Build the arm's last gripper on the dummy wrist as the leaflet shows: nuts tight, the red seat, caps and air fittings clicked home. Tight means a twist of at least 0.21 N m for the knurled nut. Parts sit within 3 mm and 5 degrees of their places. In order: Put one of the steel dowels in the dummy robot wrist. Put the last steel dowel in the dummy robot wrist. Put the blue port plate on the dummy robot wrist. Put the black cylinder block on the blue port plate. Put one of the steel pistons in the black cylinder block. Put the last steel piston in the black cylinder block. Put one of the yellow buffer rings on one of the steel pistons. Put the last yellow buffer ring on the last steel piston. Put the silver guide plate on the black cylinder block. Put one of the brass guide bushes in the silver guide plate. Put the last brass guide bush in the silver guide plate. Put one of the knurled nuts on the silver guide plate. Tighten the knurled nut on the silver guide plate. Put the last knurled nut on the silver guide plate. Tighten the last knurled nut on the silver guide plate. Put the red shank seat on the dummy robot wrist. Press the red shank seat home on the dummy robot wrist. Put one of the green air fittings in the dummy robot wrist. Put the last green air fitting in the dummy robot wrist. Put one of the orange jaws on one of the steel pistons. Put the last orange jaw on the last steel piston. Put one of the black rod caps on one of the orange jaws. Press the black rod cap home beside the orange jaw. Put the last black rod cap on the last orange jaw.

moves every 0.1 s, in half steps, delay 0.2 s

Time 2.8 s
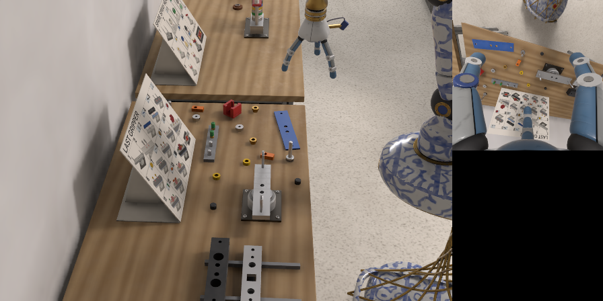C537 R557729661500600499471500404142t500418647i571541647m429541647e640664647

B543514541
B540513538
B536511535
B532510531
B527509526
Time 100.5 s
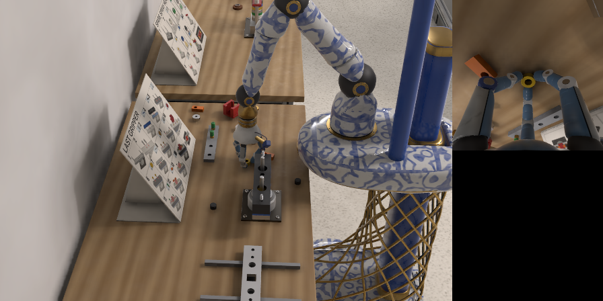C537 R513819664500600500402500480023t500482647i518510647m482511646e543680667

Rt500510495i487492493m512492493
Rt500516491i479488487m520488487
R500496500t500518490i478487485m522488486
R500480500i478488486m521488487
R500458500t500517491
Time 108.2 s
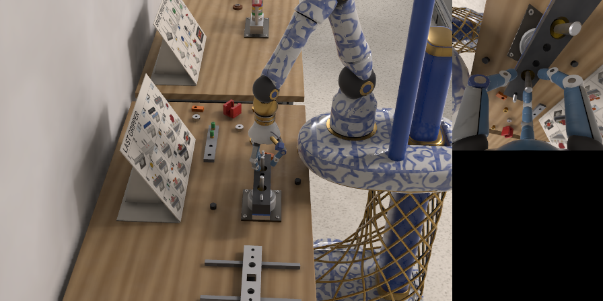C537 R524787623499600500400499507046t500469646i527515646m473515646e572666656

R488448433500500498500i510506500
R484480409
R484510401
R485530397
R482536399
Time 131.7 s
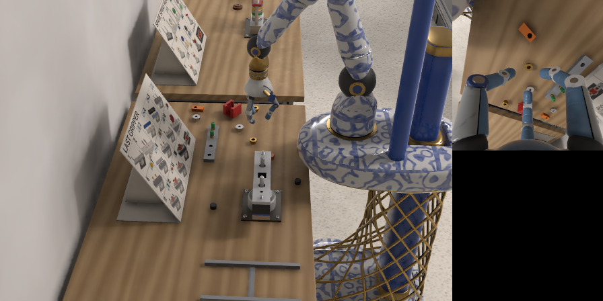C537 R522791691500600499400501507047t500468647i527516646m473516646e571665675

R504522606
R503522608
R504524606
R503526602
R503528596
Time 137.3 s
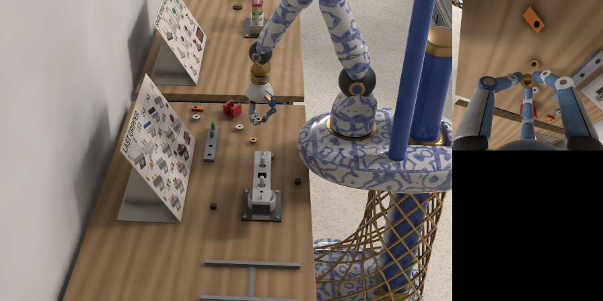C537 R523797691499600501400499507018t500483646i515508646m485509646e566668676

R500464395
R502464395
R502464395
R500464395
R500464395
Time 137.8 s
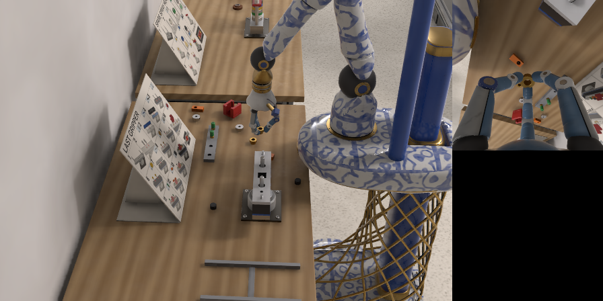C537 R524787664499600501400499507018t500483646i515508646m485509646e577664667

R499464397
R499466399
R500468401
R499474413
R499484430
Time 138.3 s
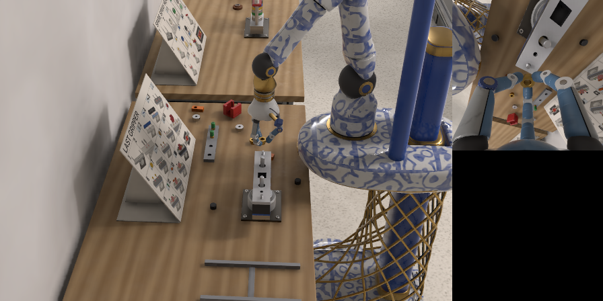C537 R524778636499600501400499507018t500483646i515508646m485509646e582663663

R499498454i478489486m520486487
R500510475
R501510490
hold
hold
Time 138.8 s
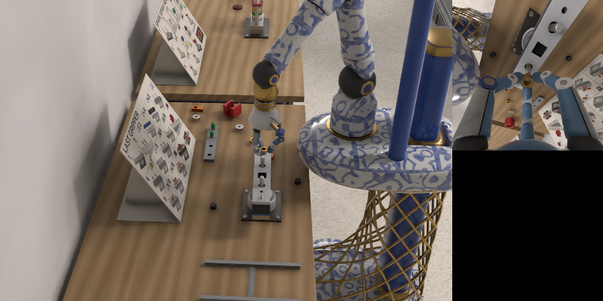C537 R525777623500600501400500507018t500483646i514509646m485508646e579664659

R500498500498500500500
Ri479487487m522488487
hold
R500500500
hold
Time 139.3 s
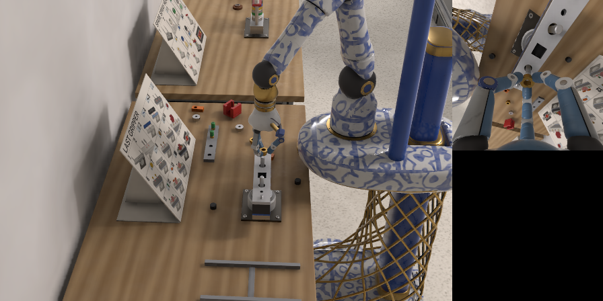C537 R525777623500600500400500507018t500483646i514509646m485508646e578664659

hold
R498504500502500500500
R496508499502500499500
R496510499502500499500
R498510501
R500510500
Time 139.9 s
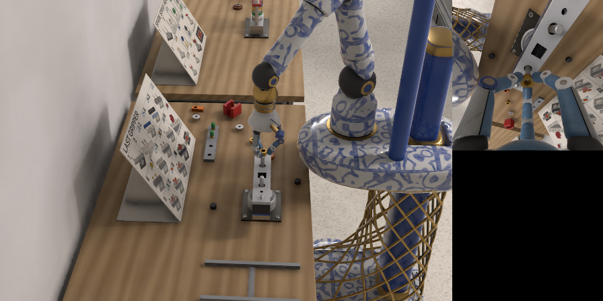C537 R524778622500600501400500507018t500483646i514508646m485508646e577664658

R500510500
R500510500
R500510500
R500510500
R500512500
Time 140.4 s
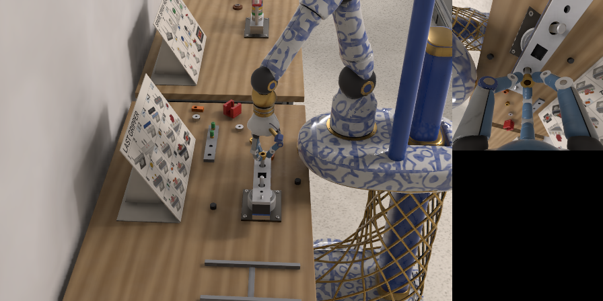C537 R524781622500600502400500507018t500483646i514508646m485508646e575665657

R500512502
R500510502
R500510500
R500510500
R500510500
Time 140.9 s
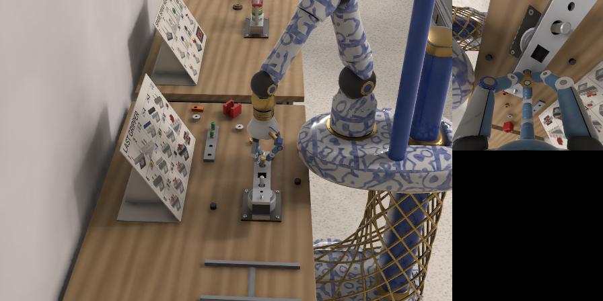C537 R524784623500600502400500507018t500483646i514508646m485508646e573666656

R500510500
R500510500
R500510500
R500510500
R500510500
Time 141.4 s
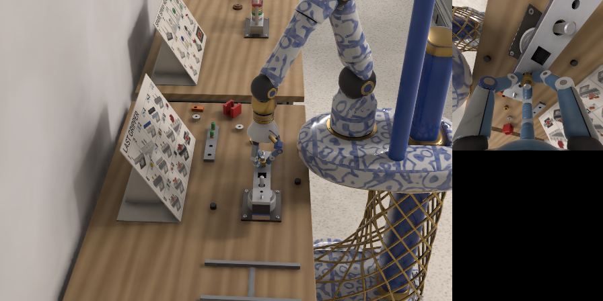C537 R524787622500600502400500507018t500483646i514508646m485508646e571667655

R500506500
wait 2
R500500500
hold
Ri480487487m522488486
hold
Rt500510496i487492493m514493493
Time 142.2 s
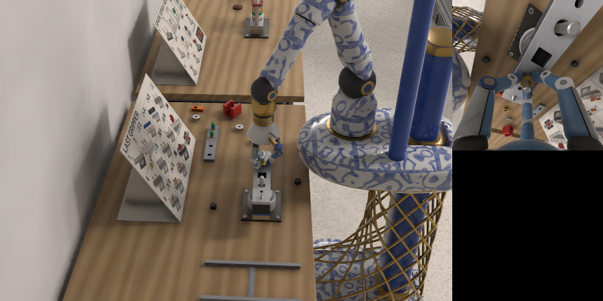C537 R524788622500600501400500507018t500483646i514508646m485508646e570667654

R500502500t500502499i497499499m502498499
Rt500499500i500501500m499500500
Rt500499500i501501500m499500500
Rt500498500i502501500m499501500
Rt500498500i502501500m498501500
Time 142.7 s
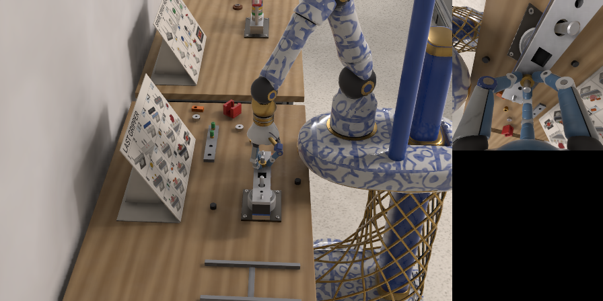C537 R524788622500600501400500507021t500481646i515509646m483509646e570667654

Rt500496500i503502500m497502500
Ri503502500m497502500
Rt500496500i503502500m497502500
Ri503502501m497502500
hold
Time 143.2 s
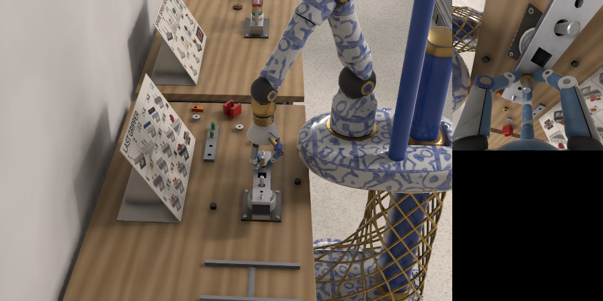C537 R524789622500600501400500507027t500478646i518510645m481511646e570667654

hold
Rt500498501
Rt500503499i495497498m506497498
Rt500509497i489494495m513493495
Rt500512495i485491492m516491492
Rt500508497i490495495m510494495
R500494500t500500501i499500500m501499500
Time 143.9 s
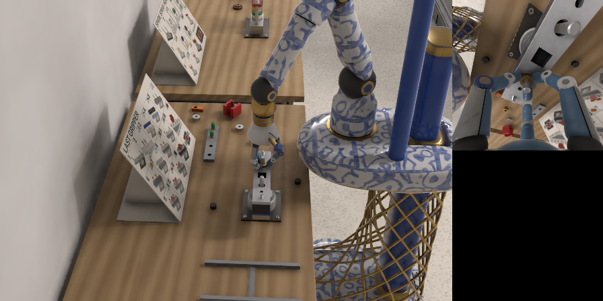C537 R524789622500600501400500507020t500480644i514508644m485509644e570667654

R500480500t500496502i504503502m496502502
R500462500i505503503m495503503
R502446500t500496502i507504503m494504503
R502442500t500498501i505503502
R500456500
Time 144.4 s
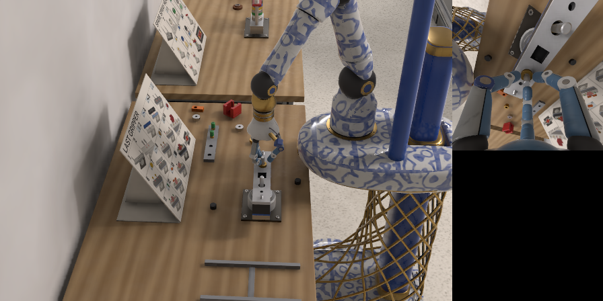C537 R524783622500600501400500507025t500478646i517510645m482510646e573666656

R498480500
hold
hold
R500498500 B498498500
B491492500
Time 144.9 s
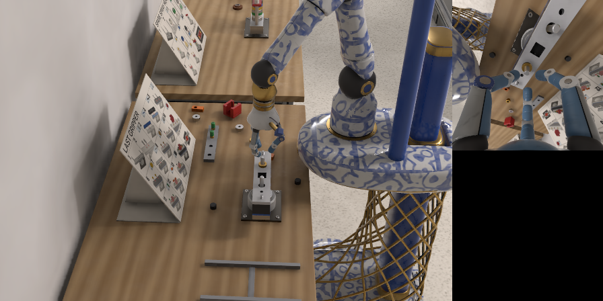C537 R524776622500600501400500507031t500476647i520512647m480512647e578664658

B482484501
B474476501
B470472501
B469471501
B471473501
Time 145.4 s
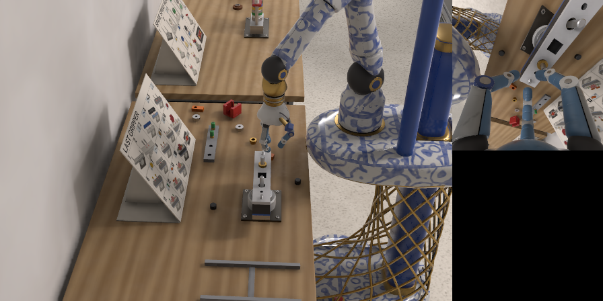C537 R533775629500600502400500507031t500476647i520512647m480512647e585664664

B476478500
B484486500
hold
hold
hold
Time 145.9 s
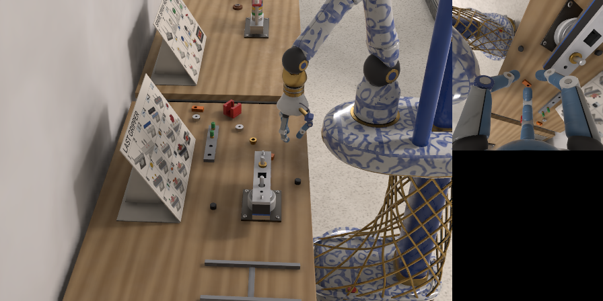C537 R546775640500600501400500506031t500476647i520512647m480512647e599664675

hold
hold
hold
hold
hold
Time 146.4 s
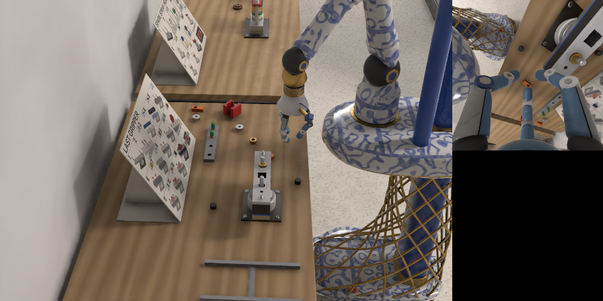C537 R546775639500600502400500506031t500476647i520512647m480512647e600664676

R495500513t500497500i503501500m497502500
R486502530t500492500i507504500m493504500
R477516548
R470534561
R463546571
R461552579
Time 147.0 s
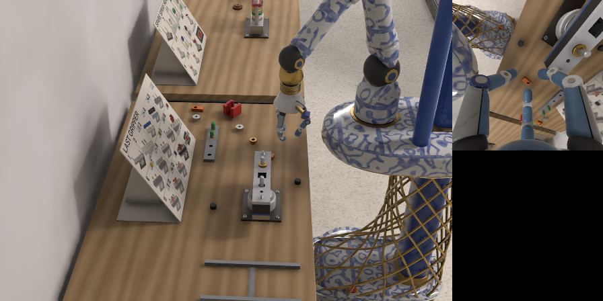C537 R543777645500600501400500506043t500470647i526515647m475515647e599664677

R460556585
R460556585500500502500
R458556584
R458556582
R461556581
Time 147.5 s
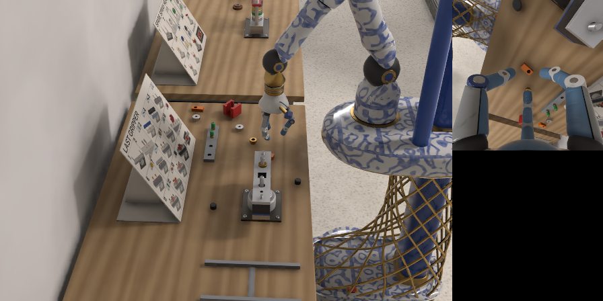C537 R533791666501600501400501507047t500468647i527516647m473516647e586668679

R464552577500500502500
R469544566
R474536555
R479528540
R487518528
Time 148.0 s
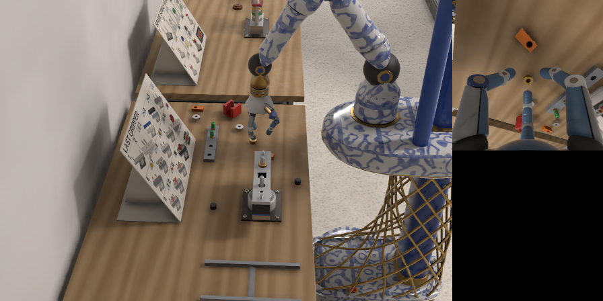C537 R524804685501600500400501507047t500468647i527516647m473516647e570676686

R494508515
R499502504
hold
hold
hold
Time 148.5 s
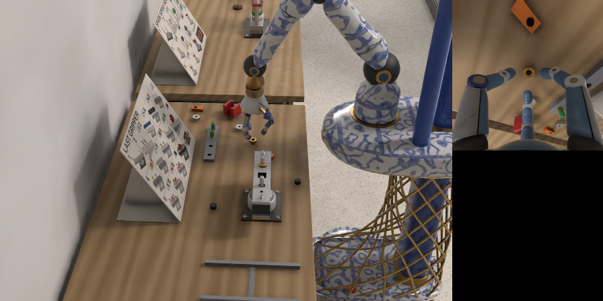C537 R520810693500600500400500506047t500468647i527516647m473516647e566680690

R500512500t500503500i497498500m503498500
R498526500t500505500i495497500m505497500
R498532500t500505500
R500532498t500505500i495497500m505497500
R500524498t500505500i495497500m505497500
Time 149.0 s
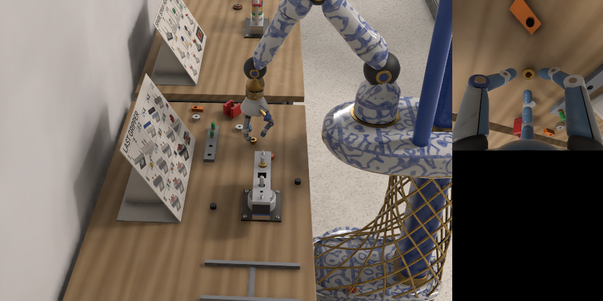C537 R519812693500600500400500506042t500471647i525515647m475514647e564681690

R500514500t500505500i495497500m505497500
R500506500t500505500i495497500m505497500
Rt500505500i495497500m505497500
Rt500505500i495497500m505497500
Rt500505500i499500500m501499500
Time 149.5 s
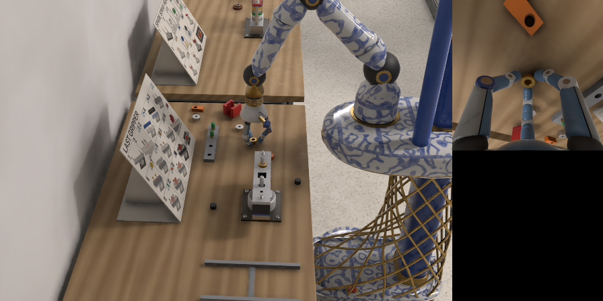C537 R519818692500600500400500507026t500479647i518510647m482510647e560684690

Rt500504498i494497497m507496497
Rt500511494i485491491m515491491
Rt500516491i477486486m523487485
Rt500517490i477486485m524487484
R500496500t500517491m523487485
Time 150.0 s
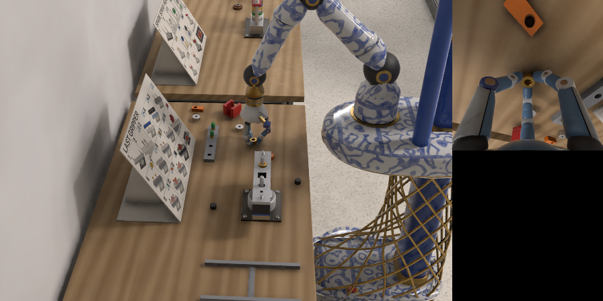C537 R519818692500600500400500506020t500482647i515509647m484509647e560684690

R500478500i478487486
R500458500m523488486
R500436498
R500422492
R502414469
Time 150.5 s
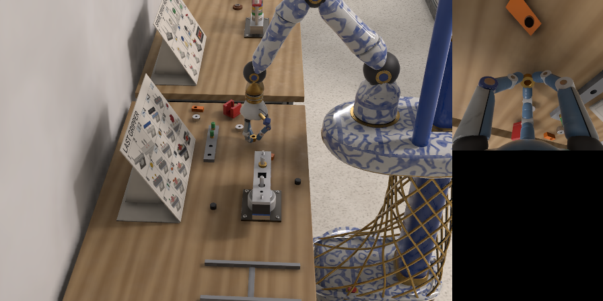C537 R519813692500600500400500506018t500483646i515509646m485508646e563682690

R502416445
R501430422
R503446408
R503460400
R502468395
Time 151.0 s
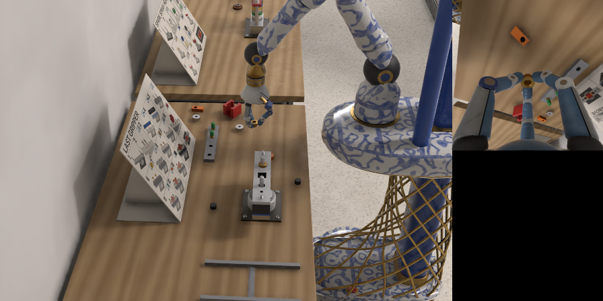C537 R520792682499600500400499506018t500483646i515509646m485509646e578672684

R502472393
R505472392
R504474394
R502474393
R502472393
